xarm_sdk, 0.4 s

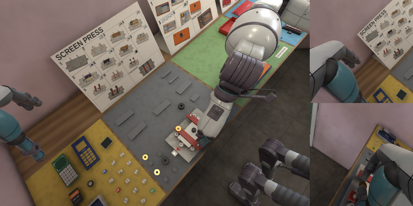R 430 226 74, -1 -1 -100, -8 100 -1, 5, tips 24 39 133, 27 74 135, 9 55 81. L 704 582 326, 0 0 -100, -95 30 0, 119, tips 21 14 152, 30 -130 154, 6 -130 154. Camera 395 442 648, 41 -26 -88, -68 -72 -10
right.set_servo_cartesian([430.2, 225.7, 73.6, -179.5, -0.7, -175.4])
right.set_gripper_position(36)
right.move_thumb(24.0, 39.1, 133.4)
right.move_index(26.7, 74.1, 135.2)
right.move_middle(8.8, 54.9, 81.4)
left.set_servo_cartesian([703.6, 582.2, 325.9, 179.8, 0.1, -107.7])
left.set_gripper_position(850)
left.move_thumb(21.4, 13.6, 151.9)
left.move_index(29.9, -129.6, 153.6)
left.move_middle(5.8, -130.1, 154.5)

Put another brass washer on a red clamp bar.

right.set_servo_cartesian([429.1, 276.7, 65.3, -180.2, -0.6, -186.1])
right.set_gripper_position(0)
right.move_thumb(24.6, 43.0, 132.0)
right.move_index(27.6, 70.5, 134.4)
right.move_middle(8.8, 54.5, 82.1)
left.set_servo_cartesian([703.5, 582.6, 325.7, 180.0, 0.0, -107.7])
left.move_thumb(21.4, 13.5, 151.9)
